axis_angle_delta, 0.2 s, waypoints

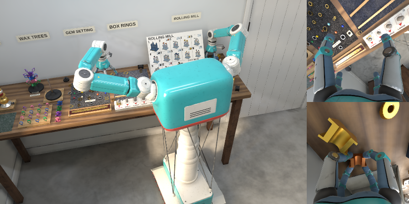R 537 -417 20, -5 8 -100, -32 94 9, 36, tips 0 -25 122, 25 0 122, 0 25 122, -25 0 122. L 349 431 227, 1 0 -100, 0 -100 0, 126, tips 0 73 123, 73 0 123, 0 -73 123, -73 0 123. Base. Camera -1090 551 1252, 71 -21 -67, -32 -94 -5

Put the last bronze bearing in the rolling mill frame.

right position: -0.1 -0.3 2.1; rotation: -0.16 -0.77 -0.62 0.4; gripper: 2.2; thumb: 0.0 1.2 -0.5; index: -1.8 0.0 -0.8; middle: 0.0 -1.8 -0.8; ring: 1.8 0.0 -0.8
left position: 0.0 0.0 0.0
base: 0.0 0.0 0.0
